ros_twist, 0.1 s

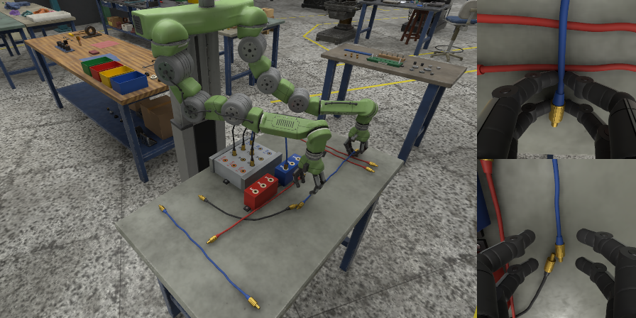R 575 63 85, 0 -1 -100, 99 11 0, 44, tips 19 -30 147, 18 30 147, -18 30 147, -18 -30 147. L 528 510 14, 0 1 -100, -99 -13 0, 2, tips 18 13 145, 18 -5 146, -18 -11 145, -18 15 146. Base. Camera 1033 -679 852, -61 51 -60, 64 77 -1

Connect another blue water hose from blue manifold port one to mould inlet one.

right_twist: {linear: {x: 0.000, y: 0.000, z: 0.000}, angular: {x: 0.00, y: 0.00, z: 0.00}}
right_gripper: {position: 0.044}
right_thumb: {thumb_x: 0.000, thumb_y: 0.000, thumb_z: 0.000}
right_index: {index_x: 0.000, index_y: 0.000, index_z: 0.000}
right_middle: {middle_x: 0.000, middle_y: 0.000, middle_z: 0.000}
right_ring: {ring_x: 0.000, ring_y: 0.000, ring_z: 0.000}
left_twist: {linear: {x: 0.002, y: -0.003, z: 0.061}, angular: {x: 0.00, y: 0.00, z: 0.00}}
left_gripper: {position: 0.000}
left_thumb: {thumb_x: 0.001, thumb_y: 0.011, thumb_z: 0.008}
left_index: {index_x: 0.000, index_y: 0.000, index_z: 0.010}
left_middle: {middle_x: 0.000, middle_y: 0.000, middle_z: 0.000}
left_ring: {ring_x: 0.000, ring_y: 0.000, ring_z: 0.000}
cmd_vel: {linear: {x: 0.000, y: 0.000}, angular: {z: 0.00}}
